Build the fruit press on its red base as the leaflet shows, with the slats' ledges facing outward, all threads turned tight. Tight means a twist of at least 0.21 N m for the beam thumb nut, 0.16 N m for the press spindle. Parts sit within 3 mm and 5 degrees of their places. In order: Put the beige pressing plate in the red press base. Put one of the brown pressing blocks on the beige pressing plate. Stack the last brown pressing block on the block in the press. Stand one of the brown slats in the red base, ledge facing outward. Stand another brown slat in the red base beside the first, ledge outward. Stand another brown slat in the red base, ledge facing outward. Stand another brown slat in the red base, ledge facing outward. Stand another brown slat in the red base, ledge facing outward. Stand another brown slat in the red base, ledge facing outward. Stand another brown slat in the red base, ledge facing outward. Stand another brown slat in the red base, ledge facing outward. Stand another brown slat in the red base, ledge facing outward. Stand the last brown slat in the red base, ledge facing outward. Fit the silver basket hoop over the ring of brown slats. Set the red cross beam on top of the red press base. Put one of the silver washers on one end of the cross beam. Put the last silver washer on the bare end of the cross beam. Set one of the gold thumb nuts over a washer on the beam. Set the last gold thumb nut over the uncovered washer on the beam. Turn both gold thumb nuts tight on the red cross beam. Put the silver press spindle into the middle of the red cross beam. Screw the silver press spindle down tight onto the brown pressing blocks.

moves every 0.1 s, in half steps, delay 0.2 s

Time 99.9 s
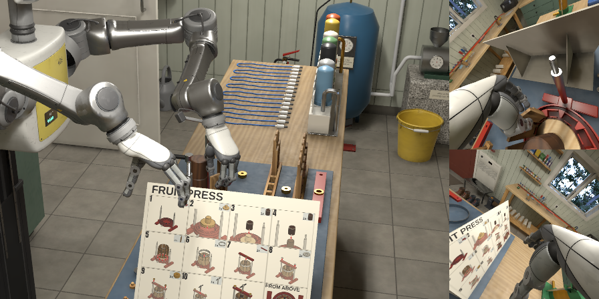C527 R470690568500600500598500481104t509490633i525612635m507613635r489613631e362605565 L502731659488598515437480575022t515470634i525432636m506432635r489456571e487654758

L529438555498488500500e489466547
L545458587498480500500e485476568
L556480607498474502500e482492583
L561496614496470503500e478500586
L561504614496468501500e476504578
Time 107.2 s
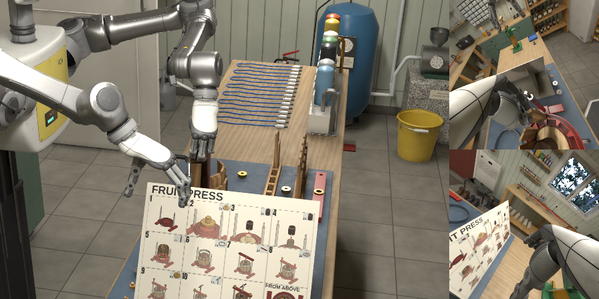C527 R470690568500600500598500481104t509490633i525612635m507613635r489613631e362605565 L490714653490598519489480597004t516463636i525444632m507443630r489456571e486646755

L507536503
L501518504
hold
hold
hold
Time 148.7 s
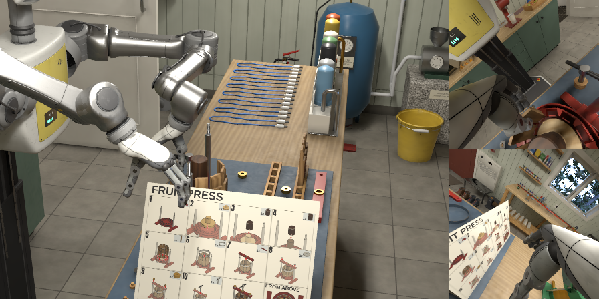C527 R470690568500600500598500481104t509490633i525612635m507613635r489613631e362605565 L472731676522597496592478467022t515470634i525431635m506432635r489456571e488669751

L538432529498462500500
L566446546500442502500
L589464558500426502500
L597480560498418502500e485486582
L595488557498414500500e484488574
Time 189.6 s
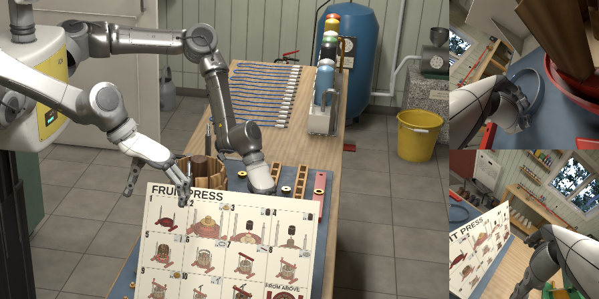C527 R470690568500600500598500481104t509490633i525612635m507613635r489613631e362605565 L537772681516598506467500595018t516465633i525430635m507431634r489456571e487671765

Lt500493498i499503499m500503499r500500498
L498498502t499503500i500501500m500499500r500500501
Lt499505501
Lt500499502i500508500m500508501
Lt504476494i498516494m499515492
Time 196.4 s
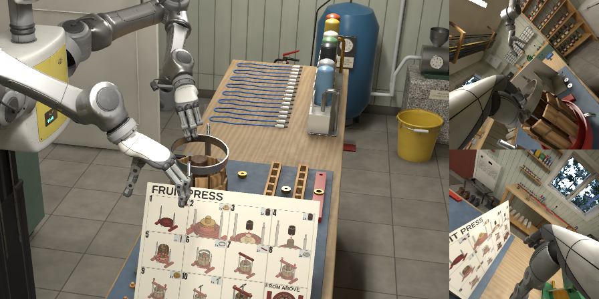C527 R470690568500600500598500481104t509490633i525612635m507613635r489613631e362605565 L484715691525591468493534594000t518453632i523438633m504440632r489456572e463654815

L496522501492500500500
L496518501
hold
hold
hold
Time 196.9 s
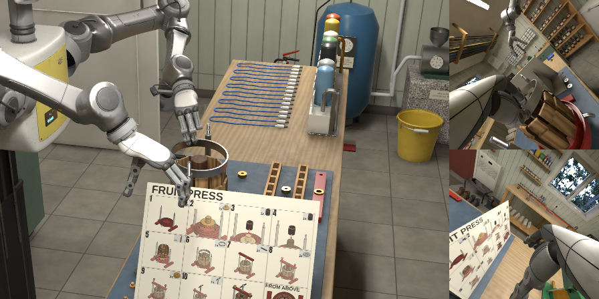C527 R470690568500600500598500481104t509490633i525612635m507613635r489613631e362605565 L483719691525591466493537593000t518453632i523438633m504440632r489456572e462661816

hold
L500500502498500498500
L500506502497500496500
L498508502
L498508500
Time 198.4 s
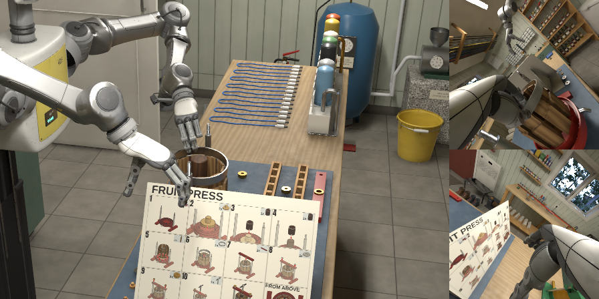C527 R470690568500600500598500481104t509490633i525612635m507613635r489613631e362605565 L483725691526590465494538592000t518453632i523438633m504440632r489456572e462668816

L498504502
hold
hold
hold
Lt502492496i499500498m500497499
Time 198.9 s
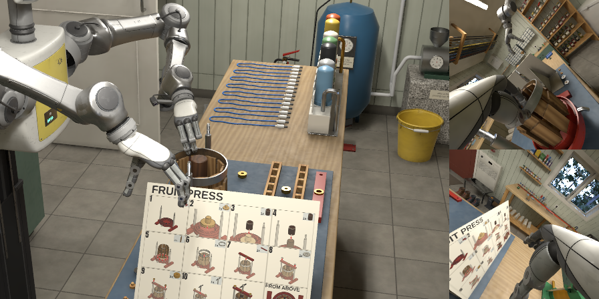C527 R470690568500600500598500481104t509490633i525612635m507613635r489613631e362605565 L483726691526590465494538592000t518453632i523439633m504440632r489456572e462669816

Lt498513500i498492500m499492499
Lt498513499i497492500m498492499
Lt498514499i497492499m498492499
L498500500502500500500t499507501i501496500m500496502
Lt500501502i503501501m502500503
Lt500498503i504506501m503504502
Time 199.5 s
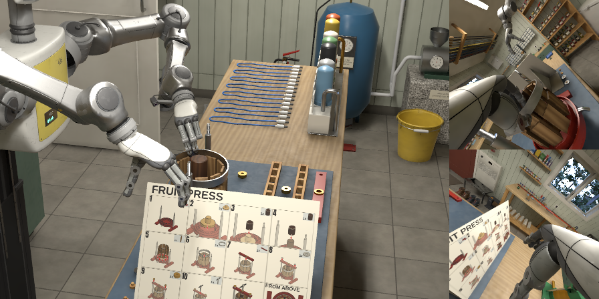C527 R470690568500600500598500481104t509490633i525612635m507613635r489613631e362605565 L483726691526590465494538592019t516465631i520429633m503430631r489456572e462669816

Li503506501m503504502
Li502503501
hold
Li500500501
Li500500501
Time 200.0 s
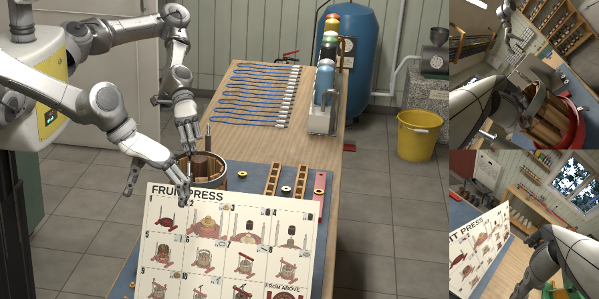C527 R470690568500600500598500481104t509490633i525612635m507613635r489613631e362605565 L483726691526590466494537593014t516464634i525434634m506433635r489456572e463669816

hold
hold
L498482502e502478498
L498468502e502464498
L498462500
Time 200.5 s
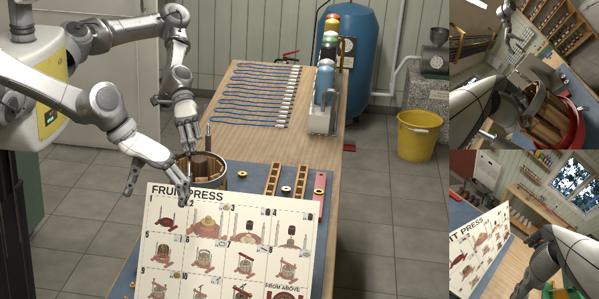C527 R470690568500600500598500481104t509490633i525612635m507613635r489613631e362605565 L483726691526590466494537593014t516464634i525433636m506433635r489456572e463667816

L496466501
L496478501
hold
hold
hold
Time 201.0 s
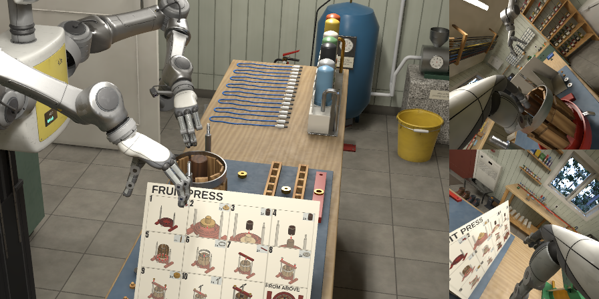C527 R470690568500600500598500481104t509490633i525612635m507613635r489613631e362605565 L483719691526590466494537593014t516464634i525433636m506433635r489456572e462661816

Lt500498500i501495501m500499501
Lt502487499i503472501m500486505r500501507
Lt508457487i504439491m500450504r498491536
Lt512441474i503430479m499422489r494446557
Lt512447470i501444472m498426477r492399535
Lt507471480i500469477m498454477r493397498
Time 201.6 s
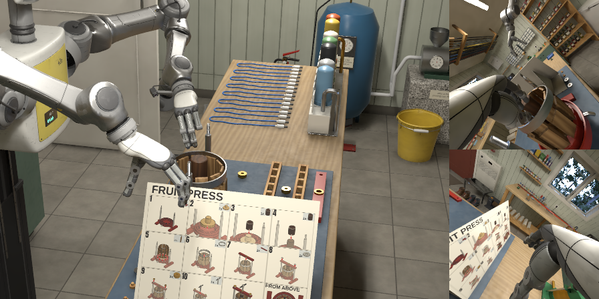C527 R470690568500600500598500481104t509490633i525612635m507613635r489613631e362605565 L483719691526590466494537593027t521439630i528391634m507402642r489456594e462661816

Lt502490492r498436476
Li500497497m500497497
Lt501498497i501508508m500526515r501506504
Lt499506500i502516514m500586512r503557523
Lt498512498i502528520m501611470r507605498
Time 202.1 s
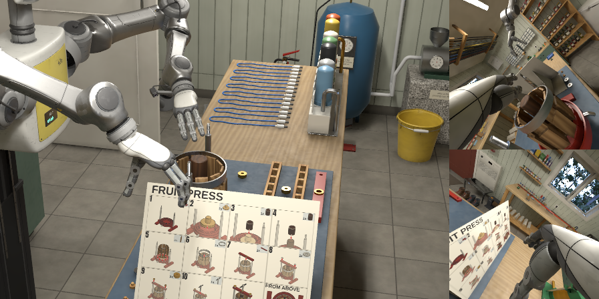C527 R470690568500600500598500481104t509490633i525612635m507613635r489613631e362605565 L483719691526590466494537593038t529400606i529348608m505343618r481345607e462661816

Lt498513499i502522514m501585440r507599454
Lt499510499i501515508m501534444r505558438
Li500508504
Lt500503499r501501486
Lt500502500m500500497r500499493
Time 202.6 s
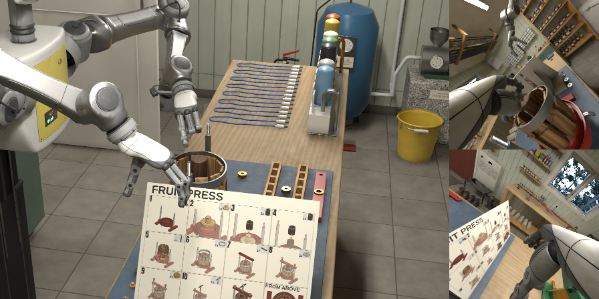C527 R470690568500600500598500481104t509490633i525612635m507613635r489613631e362605565 L483719691526590466494537593000t528411603i532377629m506458577r489460574e462661816

Rt500503501i500503499m500501500 Lt499502501r500499495
Rt503523505i501514494m500509499r500503499 Lt500502501
Rt510562501i503530483m499524495r498515495 Lm501500497
Rt517593482i503536475m499540485r495528487 Lt500501500
Rt517587469i503530474m498537482r493535479
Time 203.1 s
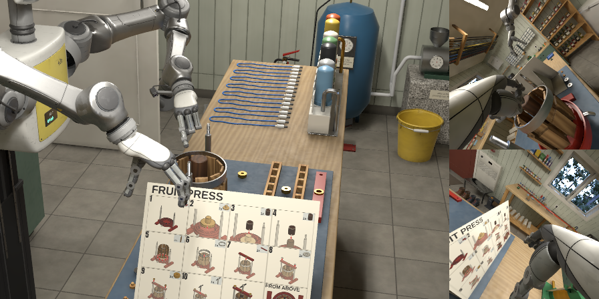C527 R470690568500600500598500481101t510502636i525620632m507618635r489615631e362605565 L483719691526590466494537593000t527414602i531381631m505458575r490460564e462661816

Rt513560465i502515485r495522485 Lm500500497
Rm499513489r497511491
Rt502509492i501500500m500505495
Rt500500498i501496504m500475515r500491507
Rt499494500i502483514m500414518r503442520 Lm500500497
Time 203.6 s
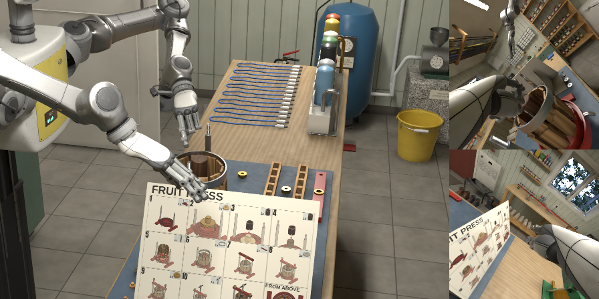C527 R470690568500600500598500481038t530603603i529652608m505662614r482650611e362605565 L483719691526590466494537593000t527414602i531381631m505458574r490460563e462661816

Rt498486499i502474519m501385477r507397492
Rt498487499i502481513m501412438r507404449
Rt499492497i501488506m501463439r505446438 Lm501500497
Rt499492497i501493503
Rt499491497m500501492
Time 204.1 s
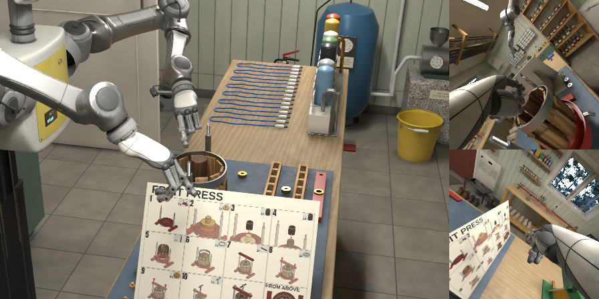C527 R470690568500600500598500481000t528594607i531628628m506543586r489542590e362605565 L483719691526590466494537593000t527414602i531381631m505457572r490460563e462661816

Ri500496502r500501494
R490498510500494498500i500499500r500502495 L493504505499498504500
R474496523499482496500i500502498 L480512512496494509500
R458496545499466494500t500497500i500501499 L465522521493486516500
R447498563500448492500i500501499 L452532528489478525500
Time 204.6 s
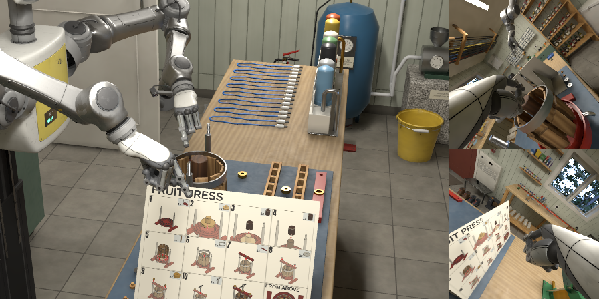C527 R469690569501600500599499484000t527587603i531618633m505543569r489540564e359607564 L483720691525591465492538592000t527414602i531381631m506457571r490460563e461663817

R454504576502432489500i501503498 L452534528487478525500
R476512586504422489500t500499500 L458534525489484518500
R502520583504424489500i501504497 L472530516494492509500
R519522568506434491500i500504497 L488524502
R527522556507442493500i500504497e564710412 L497518496
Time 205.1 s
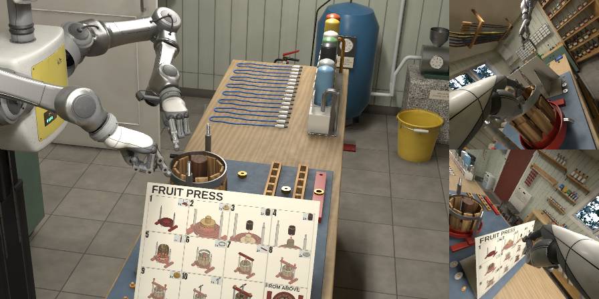C527 R460691588509599503592490538000t527585603i531615634m505543569r489541563e352624553 L471728698514591460471543586000t527414602i531381631m506457571r490460563e452678825

R534524561507452495500i500504497e592702439 L498512498
R546530579506464497500i501504497e616670469
R555534595502476498500i501504497e629628495
R562538600i501504497
R562542596i500504497
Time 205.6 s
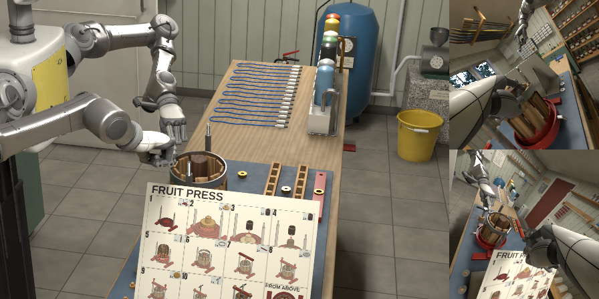C527 R470699605511599513567483573000t527585603i531615634m505543569r489541563e376668540 L471731697514590460470543586000t527414602i531381631m506457571r490460563e451681825

R559542592i500504497
R556546591i500504497
R556548589i501504497
R553550585502500498500i501504497
R546552579i501504497
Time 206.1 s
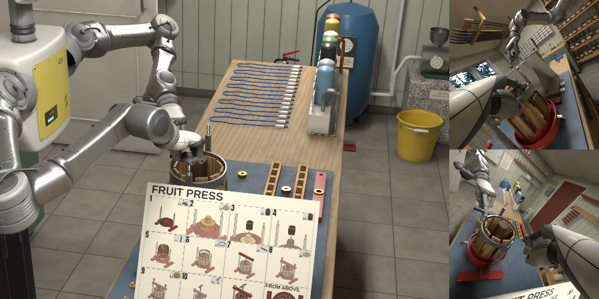C527 R487711630511599512564484575000t527585603i530615634m505543569r489541563e405688549 L471731697514590460470543585000t527414602i531381631m506457571r490460563e451681825

R537552564i501504497
R527552546i500504497
R515546526i500504497
R504538509i500504497
R498526500i501504497
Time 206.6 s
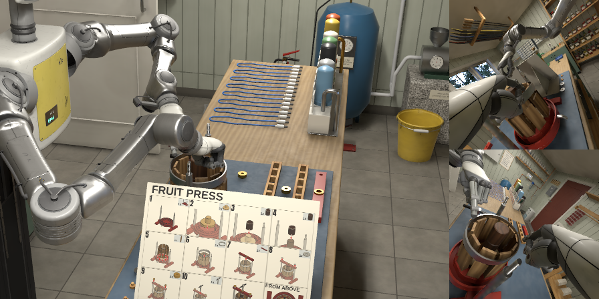C527 R498724647511599513564483575000t527585603i531615634m505543569r489541563e418701560 L471731698514590460470543585000t527414602i531381631m506457571r490460563e451681825

Ri501504497
R498502498i501504497
Ri500504497
Ri500504497
Ri500504497
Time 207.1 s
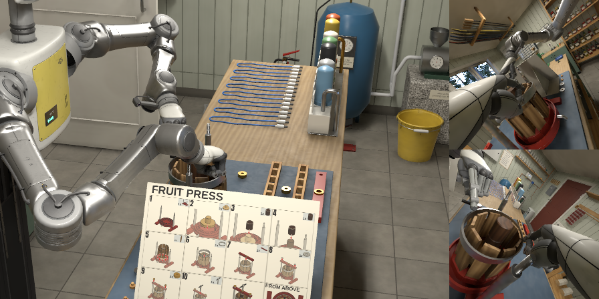C527 R498729648511598513564483575000t527585603i531615634m505543569r489541563e417704561 L471731697514590460470543585000t527414602i531381631m506457571r490460563e451681825

Ri501504497
R496496499i501504497 L498498498
Ri501504497
Ri501504497
Ri500504497
Ri500504497
Ri500504497
R502496498i501504497
R504496497i501504497
R504500499i501504497 L498504498
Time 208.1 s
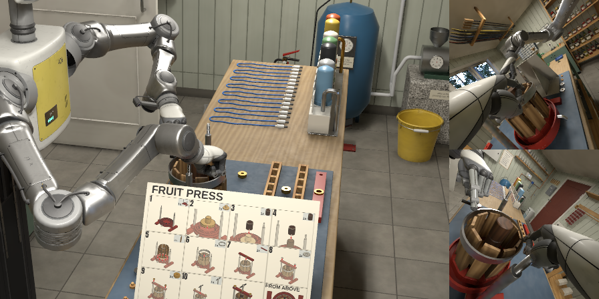C527 R498728648511598513564483575000t527585603i530615634m505543569r489541563e417703560 L471731697514590460471543585000t527414602i531381631m506457571r490460563e451681825

R500508500i501504497 L498508498
R498510500i500504497 L498512500
R498508500i500504497 L498512500
R498508500i500504497 L498512500
R498508500i501504497 L498512500
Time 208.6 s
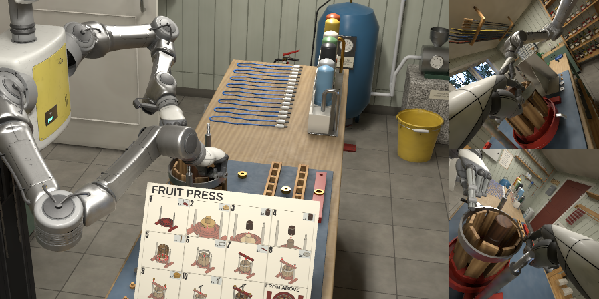C527 R499730648512598513564482575000t527585603i530615634m505543569r489541563e417704561 L471734697514590459471543585000t527414602i531380631m506457571r490460563e451683825

R498508500i501504496 L498512500i500501500
R498510500i501504496 L498514500
R498512500i501502496 L500516500i500503501
R498512500i501501497 L500516500i500506502
Li501507502
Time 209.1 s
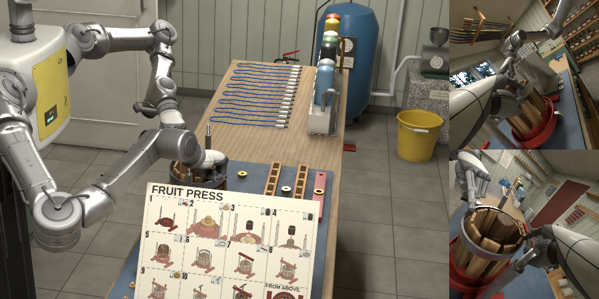C527 R499732648512598514564482575000t527585602i531621629m505543569r489541563e417705561 L471737697514590459471544585000t527414602i531375628m506457571r490460563e450687825

R498504500i501498500 Li500510504
R498492500i501497502 L498496498i500513505
R498480498 L498484498i500514506
R498480498i501497502 L498484498i500514505
Ri500498502
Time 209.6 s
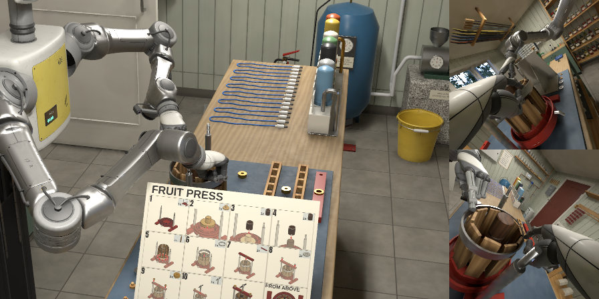C527 R499731648512598514564482575000t527585602i532620629m505543569r489541563e417705561 L471736697514590458470544585000t527414602i531379630m506457571r490460563e450687825

Ri499499502 Li500508503
Ri499499502
R498496500i499500501 L498500500
R498484500496500503500 L504488501i500505502e511476496
R496466501491500508500 L511476506
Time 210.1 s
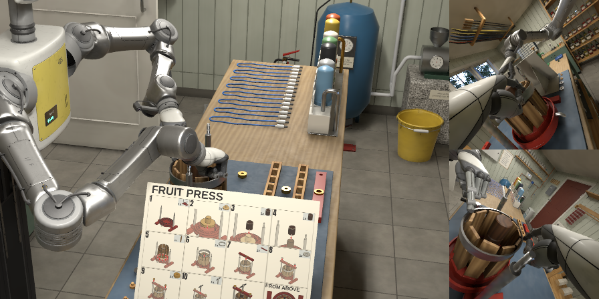C527 R499730648511598513564483575000t527585602i531618631m505543569r489541563e417704561 L471735697514590459471544585000t527414602i532383632m506457571r490460563e450685825

R491452498479500518500 L524466520i499501500
R484444493467500529500 L533464534i500495498
R477446488460500534500 L531482543i500494498
R473456485458500537500 L522506539i500495498
R470478483463500532500 L511522524
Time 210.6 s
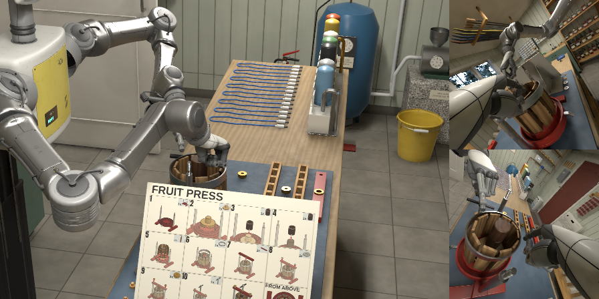C527 R496719645493599492565511575000t527585602i531619631m505543569r489541563e430687564 L478728703514590460471543585000t527414602i531384632m506457571r490460563e448674829

R472500481472500524500 L503524507
R481516485484500513500 L500516498
R490520492
R495514497
hold
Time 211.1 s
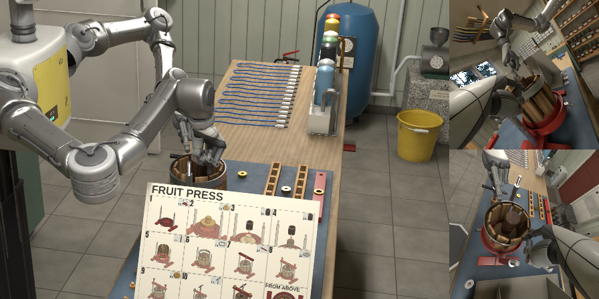C527 R490719641476593472561537570000t527585602i531619631m505543569r489541563e436679568 L480733706514590459471543585000t527414602i531382631m506457571r490460563e446676830

hold
hold
R500512498 L498502498
R501522496 L496508499
R499518496 L498510498
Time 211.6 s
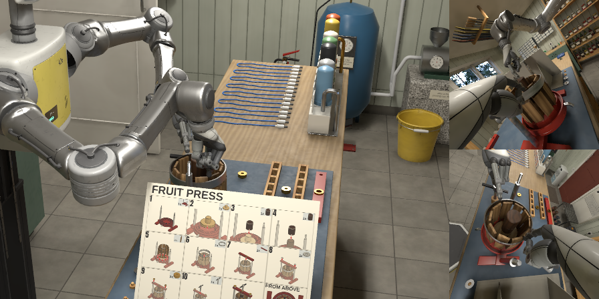C527 R490720641476593472561537570000t527585602i531619631m505543569r489541563e436680568 L480733706514590460470543585000t527414602i531382631m506457571r490460563e446676830

R498508498 L498508498
R498508498 L498510498
R498510498i501501499 L500512498
R498512498 L500512498
R500512498 L500512498
